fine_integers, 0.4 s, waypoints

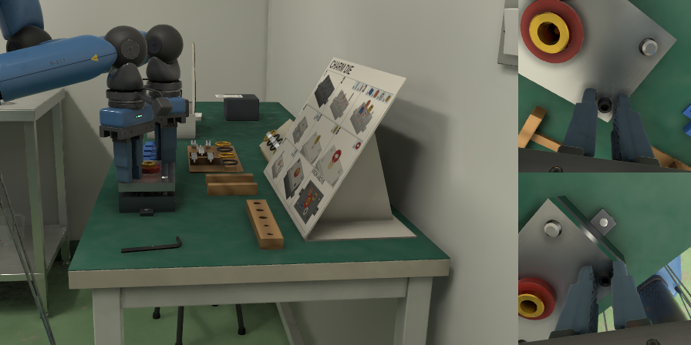R 389 -112 70, 0 0 -100, -53 -85 0, 19. L 451 27 70, 0 1 -100, -41 91 0, 19. Base. Camera 489 -1188 361, 12 96 -26, 99 -12 2
38907,-11153,6963,-30176,8727,-40,1850,45074,2737,6990,-6564,30663,71,1877,0,0,0

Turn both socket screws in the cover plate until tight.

38868,-11179,7020,-30166,8768,-37,0,45085,2738,7017,-6549,30664,69,0,-9,-1,0
